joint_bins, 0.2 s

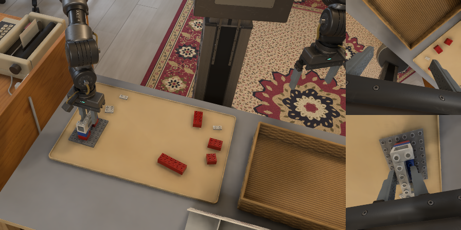R joints 94 58 -116 83 -68 5 -49, 506 -519 76, 0 0 -100, -27 -96 0, 28. L joints 138 11 -139 102 -44 39 -166, 528 161 333, 0 0 -100, 31 -95 0, 110. Torso joints 756. Camera 1373 -276 1087, -67 3 -74, -3 100 7

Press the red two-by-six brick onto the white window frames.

132 129 129 130 123 129 129 105 128 128 128 128 128 128 128 255 128
